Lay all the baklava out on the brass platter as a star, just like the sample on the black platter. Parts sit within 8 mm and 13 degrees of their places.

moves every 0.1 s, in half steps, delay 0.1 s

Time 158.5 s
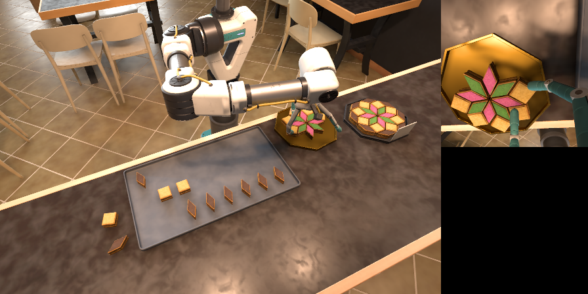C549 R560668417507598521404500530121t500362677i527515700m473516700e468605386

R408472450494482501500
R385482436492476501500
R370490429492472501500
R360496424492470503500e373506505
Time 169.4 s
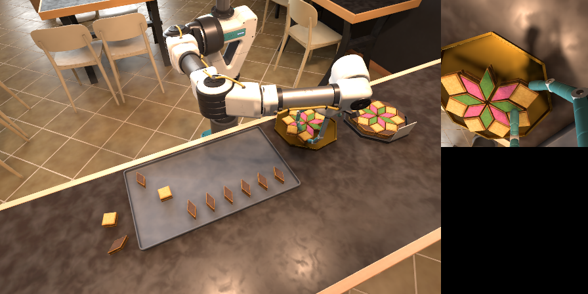C549 R570673413490597520412501452122t500362677i529517700m473516699e489610391

R502474500
R500452496
R483440489
R460446480498502500500
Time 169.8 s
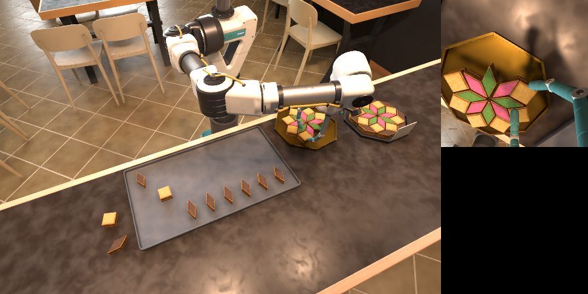C549 R571669412490597520412501452122t500362677i529517700m473516699e490609391

R425462465496502500500
R396472453494502497500
R368482443494504497500e362490468
R351490435492504497500
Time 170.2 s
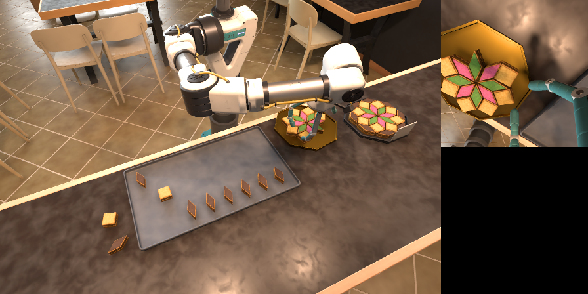C549 R559663406491598518412501453122t500362677i529517700m473516699e480605389

R341494430492504497500
R337496430492504497500
R337496430492504497500
R337496430492504497500
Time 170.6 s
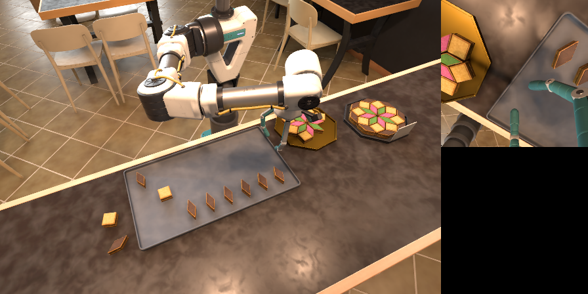C549 R534662395494599514411501455122t500362677i529517700m473516699e454605385

R337498430492504499500
R337498430492504499500e344510537
R337496430492504499500e347510547
R338496428492504497500e353514556
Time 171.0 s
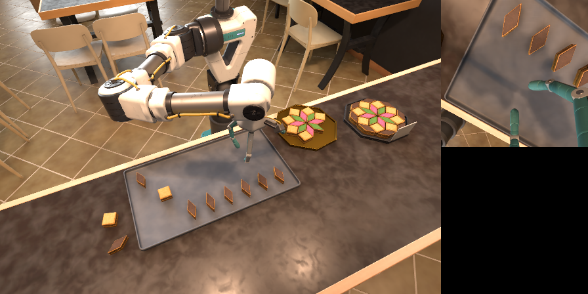C549 R508662383496599510410500457122t500362677i529517700m473516699e428607389

R337496430492504497500e362514563
R338498428492504497500
R337496430492504499500
R337498430492504499500
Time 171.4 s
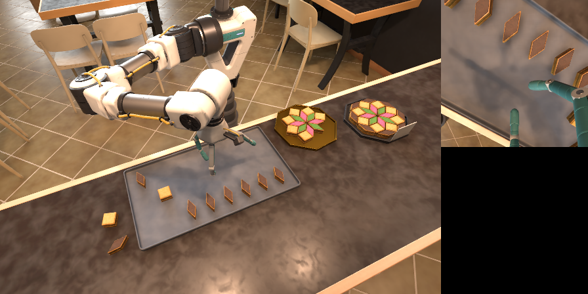C549 R483662372498600506409501459122t500362677i529517700m473516699e406609398

R347506433492504499500
R359518438492504499500
R384528450
R411536462494502499500
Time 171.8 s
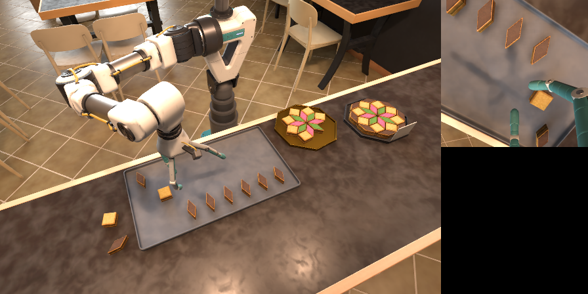C549 R458664361500600502408500461122t500362677i529517700m473516699e390612409

R446528479
hold
hold
hold
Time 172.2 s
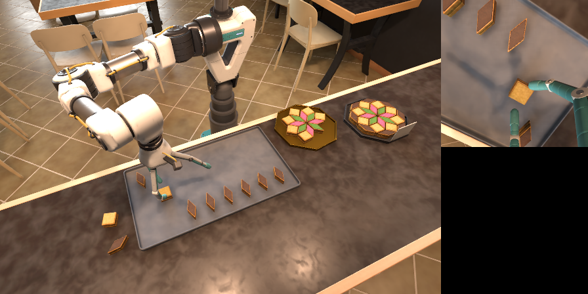C549 R449668357500600500408500461122t500362677i529517700m473516699e385615415

R502498502
hold
R502508502
R502524502500502500500
R502536504
R502536504
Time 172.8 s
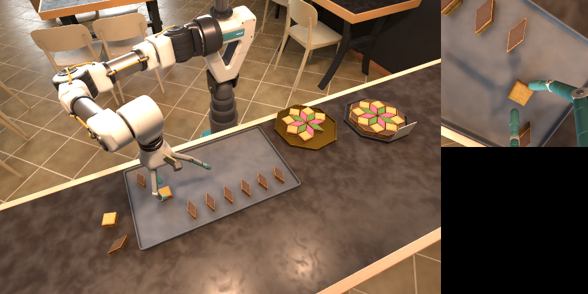C549 R449670357500600500408500461122t500362677i529517700m473516699e384615415

R502526504
hold
hold
hold
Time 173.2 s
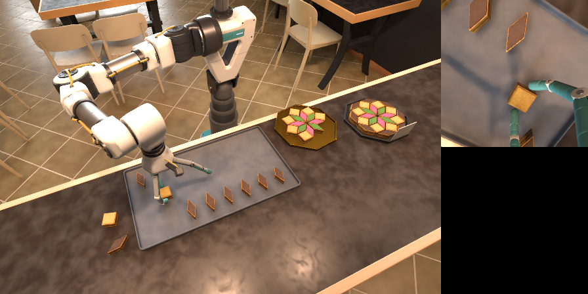C549 R449675357500600500407500462122t500362677i529517700m473516699e384616415

hold
Ri497498500m502499501
Ri499499501
Ri499499501
Ri498499501m502499501
Ri498499501
hold
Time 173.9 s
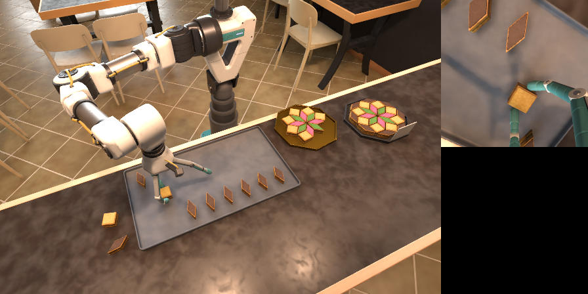C549 R449675357500600500407500462118t500362677i526515701m476514701e384616415

Ri498499501m502499501
Ri497498500
Ri497498500
Ri496498500m503498500
Ri495498499
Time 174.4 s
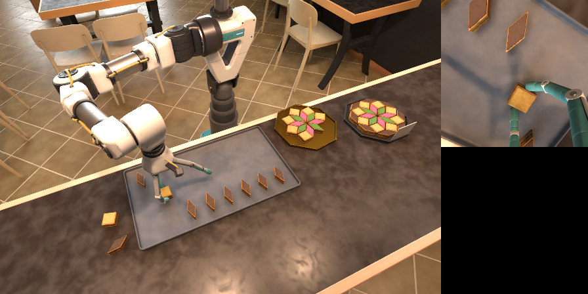C549 R449675357500600500407500462115t500362677i524513702m477513702e384616415

Rm504498499
hold
Ri497500499
R502484502
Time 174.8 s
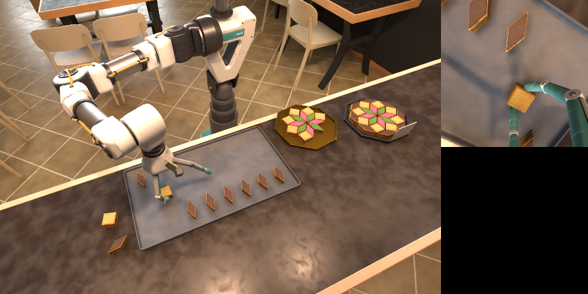C549 R449675357500600500407500462113t500362677i523512702m478512702e384616415

R502460502
R513440507m503500500
R531434517500496500500e515480485
R562442529500490500500e526480474
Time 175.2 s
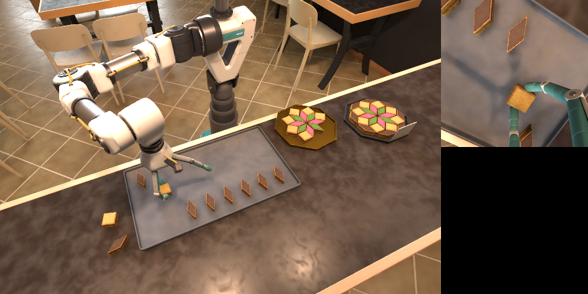C549 R450670357500600500407500462113t500362677i523513702m478512702e384616415

R593454542500482500500e541476463
R622468555500478500500
R643480562500472500500
R657490572500470500500
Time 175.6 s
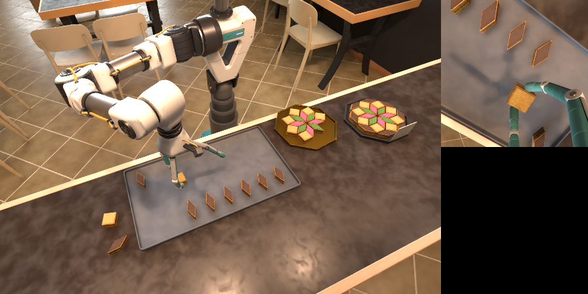C549 R464663363500600500411500454113t500362677i523513701m478512702e390612410

R664496572500470500500e596482434
R666498574500470500500
R666496574500470500500
R666496574500468498500
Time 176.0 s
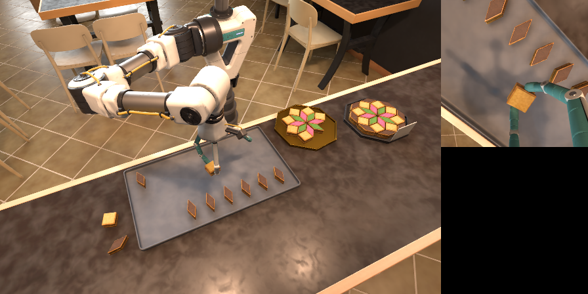C549 R490663373499600500420499440113t500362677i523513701m478512702e405609399

R666496574500468498500
R666498574500468498500e644488454
R666498574500470498500e652486463
R664498574500470500500e655484473
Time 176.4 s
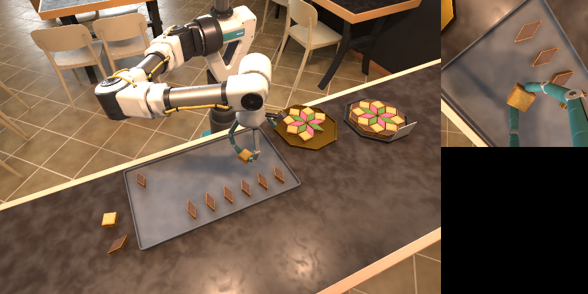C549 R516662384500600500432499427113t500362677i523513701m478512702e427606389

R664498576500470498500e658488483
R666496576500470498500e661486496
R666498574500468498500
R666498574500468498500
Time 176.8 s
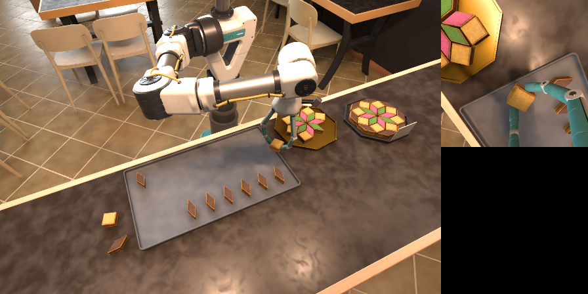C549 R542662395499600500445500417113t500362677i523513701m478512702e452604385

R664500574500468498500
R660504572500470498500
R651510569498472498500
R629520559498476498500
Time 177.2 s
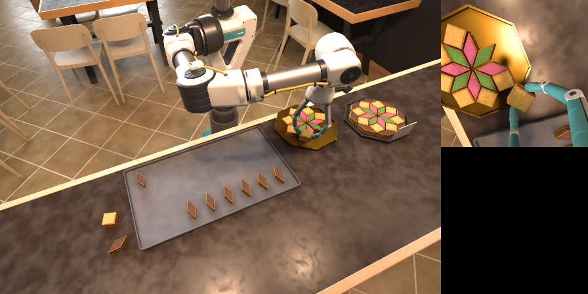C549 R568663406499600501460500408113t500362677i523513701m478512702e479602389

R604530549498480498500
R572528532
R540520520
hold
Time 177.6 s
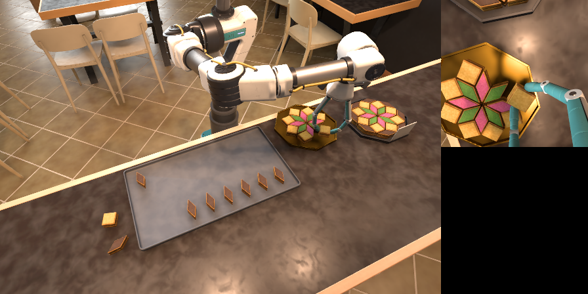C549 R585667413499600500469500405113t500362677i523513701m478512702e497604395

R506502504500498498500
hold
R500498502
hold
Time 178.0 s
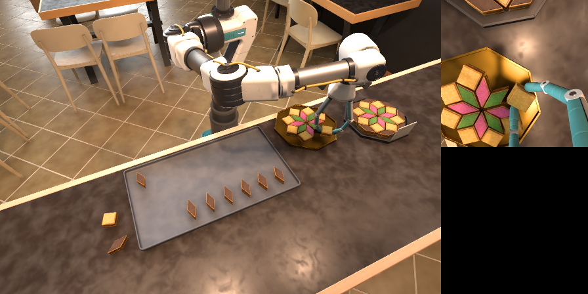C549 R586668413500600500470500405113t500362677i523513701m478512702e499605396

R497502506500498500500
R497506508500496500500
R497518506
R497526506
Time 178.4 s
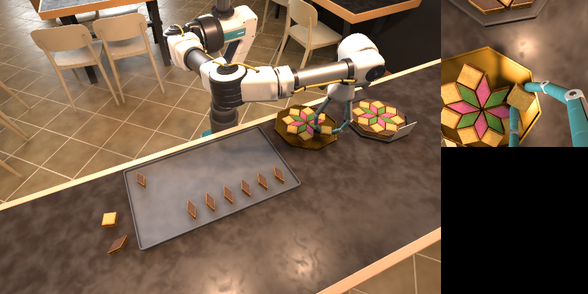C549 R586668414500600500471500404113t500362677i523513701m478512702e498605396

R500528504
R500526504
R502520502
R502516502
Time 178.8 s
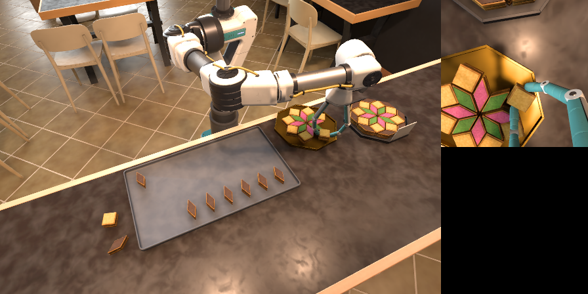C549 R585673414500600500472500404113t500362677i522513701m478512702e498607395

hold
hold
hold
hold
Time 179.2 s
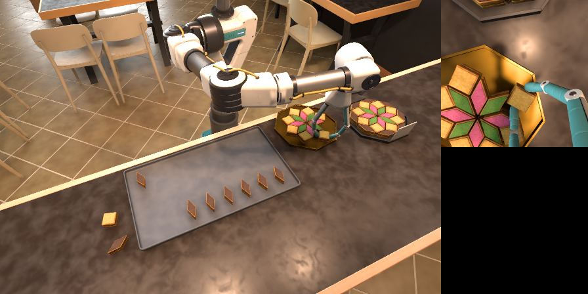C549 R585675414500600500472500404113t500362677i522513701m478512702e498608395

Ri503502500m497502500
hold
hold
Ri502501499m498501499
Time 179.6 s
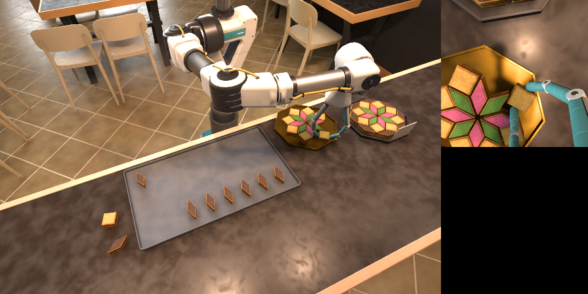C549 R585675414500600500472500404117t500362677i525515701m475514702e498608395

hold
Rm499501499
Ri501501499m499501499
Rm499501499
Rm499501499
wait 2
R504496502501500512500
R506494501504500522500
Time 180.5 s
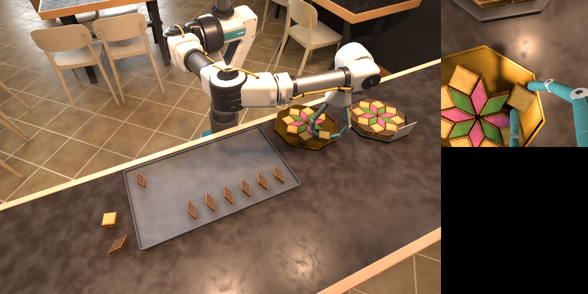C549 R585675414500600500472500404121t500362677i527516700m473516700e498608395

R510490503509500535500
R509490507511500537500
R499490510508500529500e559490539
R487492511e523486516
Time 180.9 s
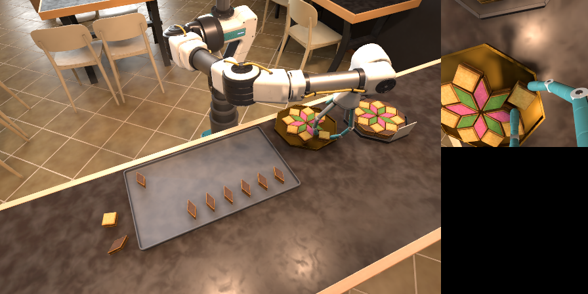C549 R585674414483598505472500404121t500362677i527516700m473516700e507608401

R477494510e494482497
R475496508500500502500e483484491
R481498508
R487498507
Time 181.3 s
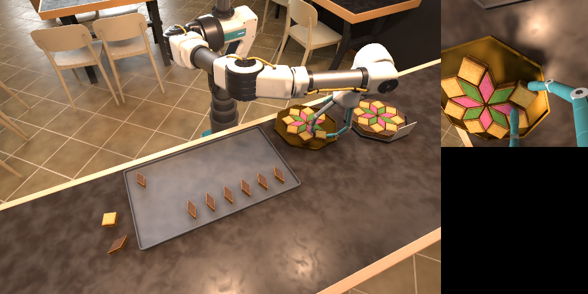C549 R582673415479598506472500404121t500362677i527516700m473516700e509605402

hold
hold
hold
hold
R504474502
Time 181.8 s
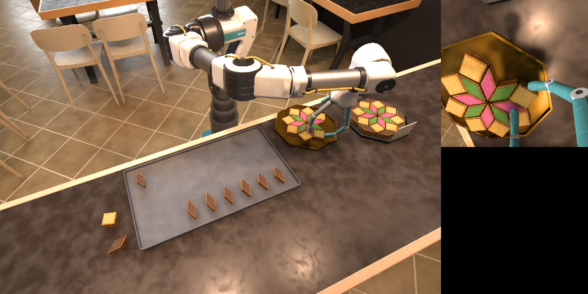C549 R581673416479597506472500404121t500362677i527516700m473516700e508604401

R502452500
R487442491500504500500e484464499
R462448481498508498500e455458482
R425462463498516498500e417460461
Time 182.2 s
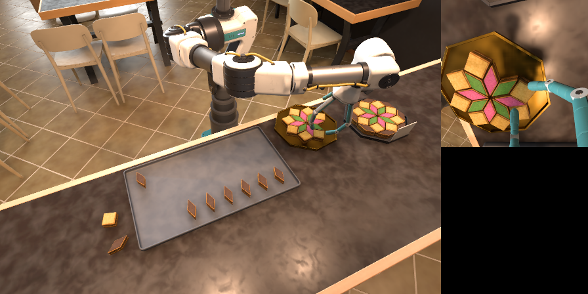C549 R581668415479597506472500404121t500362677i527516700m473516700e508602402

R396474451498522496500e386470446
R369482439498528496500
R351490431498530496500
R340494426498532496500
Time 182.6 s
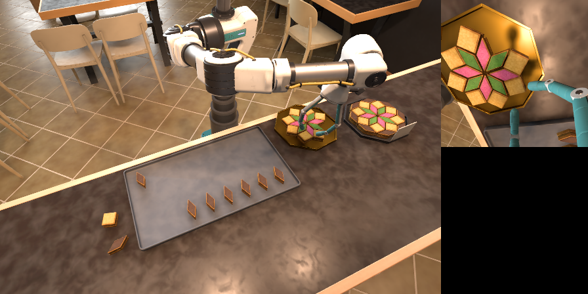C549 R567663408481598507462499407121t500362677i527516700m473516700e492596395

R336498426498532496500
R336498426498532496500
R338498426498532496500e324510487
R340498426498532498500e325510501
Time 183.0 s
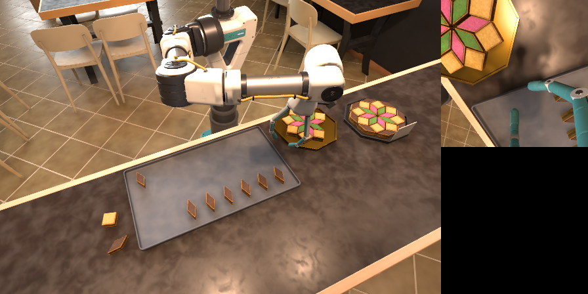C549 R542663397486599509447500415121t500362677i527516700m473516700e463596387

R338498426496532498500e328512513
R338498426496532498500e333516524
R338498426496534498500
R338496426496534498500
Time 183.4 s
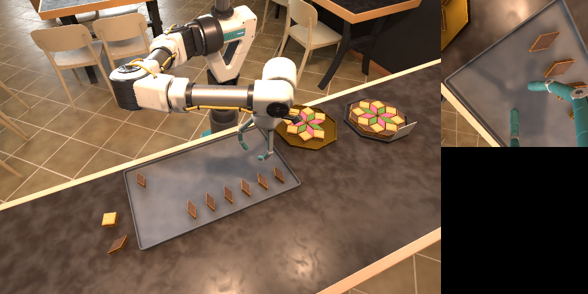C549 R516663385490599509433500426121t500362677i527516700m473516700e435598389

R338496426496534498500
R338496426494532497500
R338498426494532497500e381524558
R340498426494532497500e388524563
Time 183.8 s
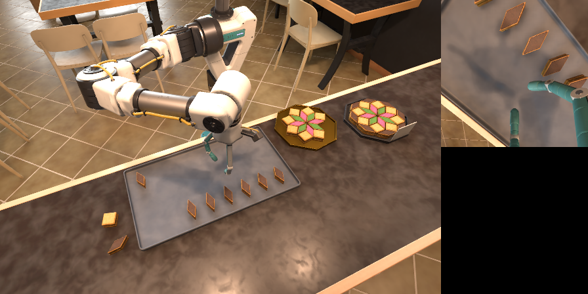C549 R491663373494599509420501440121t500362677i527516700m473516700e412602396

R338498428494532499500e400522564
R338498428494532499500
R338496426494532499500
R338496426494534499500
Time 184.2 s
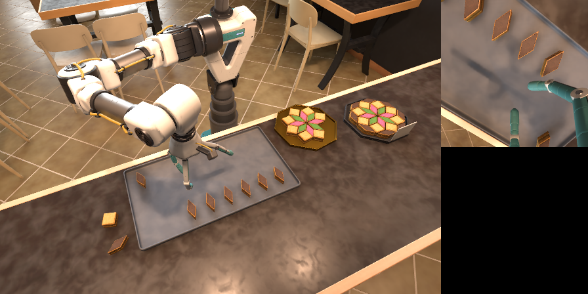C549 R465663361497600507411501454121t500362677i527516700m473516700e395606406

R338496426494534499500
R340498426492532499500
R342500428492532499500
R349508431492530501500
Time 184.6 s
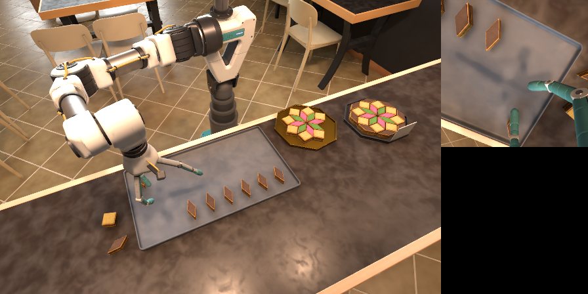C549 R439663349500600505404501471121t500362677i527516700m473516700e386610414

R361520438494528501500
R386534450494524501500
R411542462496518502500
R446532477
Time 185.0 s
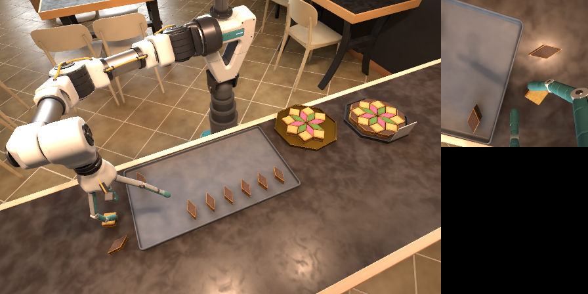C549 R417666338501600502401501487121t500362677i527516700m473516700e382612418

hold
R492504497498502502500
hold
hold
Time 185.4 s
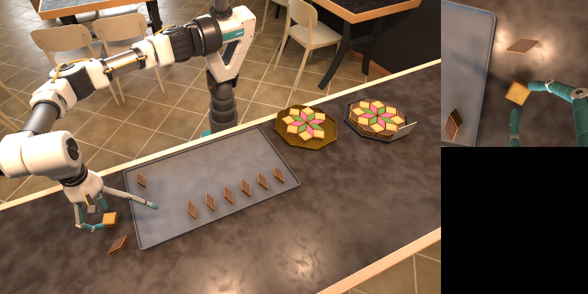C549 R410670335500600501400500491121t500362677i527516700m473516700e382613418

hold
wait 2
R504496504
hold
hold
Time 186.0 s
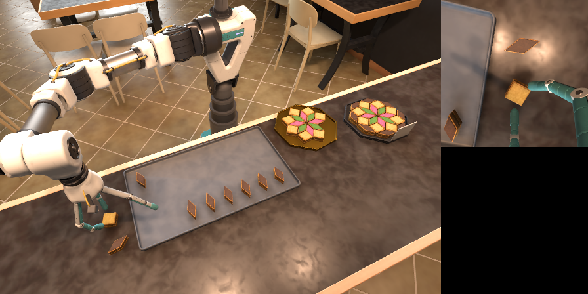C549 R410670335500600500400500492121t500362677i527516700m473516700e381613418

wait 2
R505506506500498500500
R509516511500496500500
R509524511
R505526508
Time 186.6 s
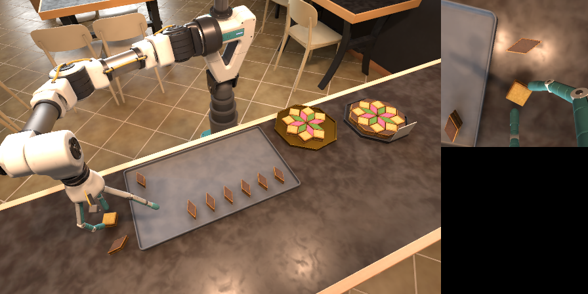C549 R410671335500600500400500491121t500362677i527516700m473516700e381613419

R502522504
R502518502
hold
hold
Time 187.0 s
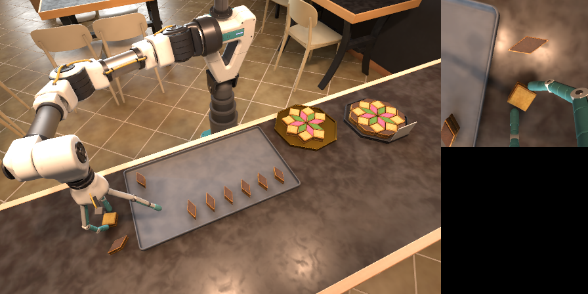C549 R411675335500600500401500490121t500362677i527516700m473516700e381614419

hold
hold
Ri498498501m502499501
Ri499499501
Ri499499501
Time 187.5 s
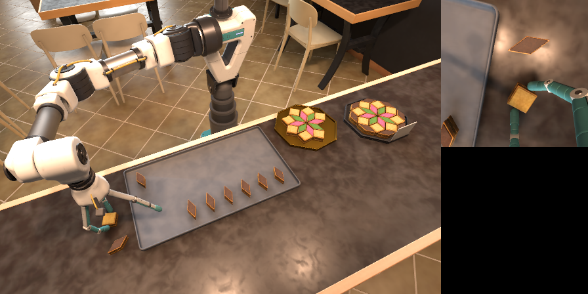C549 R411676335500600500401500490119t500362677i526515700m474515700e381615419

Ri498499501m501499501
Rm501499501
hold
Ri498499500m502499500
Ri497499500m503498500
Ri497499500
Rm503499500
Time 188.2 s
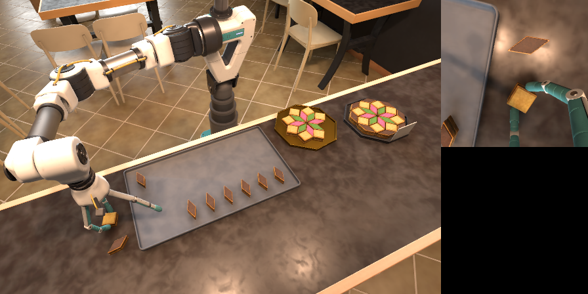C549 R411676335500600500401500490115t500362677i524514702m477513702e381615419

Ri497499500m503499500
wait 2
R502474504e502490496
R505450506498498500500e502486496
R521430514498494500500e502480496
